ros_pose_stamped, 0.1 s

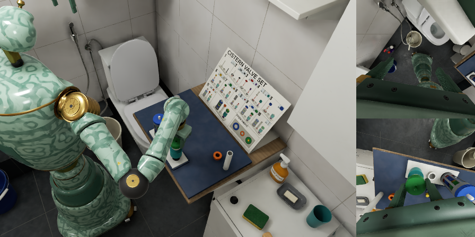R 221 -513 155, 0 0 -100, 6 100 0, 49. L 477 246 392, 0 0 -100, 0 -100 0, 110. Base. Camera -319 -826 1115, 53 30 -79, 50 -87 1
right_pose: {position: {x: 0.2205, y: -0.5131, z: 0.1555}, orientation: {x: -0.030, y: -1.000, z: -0.002, w: 0.001}}
right_gripper: {position: 0.0486}
left_pose: {position: {x: 0.4769, y: 0.2459, z: 0.3921}, orientation: {x: 1.000, y: 0.000, z: 0.002, w: 0.001}}
left_gripper: {position: 0.1100}
base: {forward: 0.0000, left: 0.0000, turn_left: 0.000}

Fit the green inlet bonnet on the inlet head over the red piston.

right_pose: {position: {x: 0.2216, y: -0.5128, z: 0.1542}, orientation: {x: -0.026, y: -1.000, z: -0.002, w: 0.001}}
right_gripper: {position: 0.0586}
left_pose: {position: {x: 0.4778, y: 0.2460, z: 0.3918}, orientation: {x: 1.000, y: 0.000, z: 0.001, w: 0.001}}
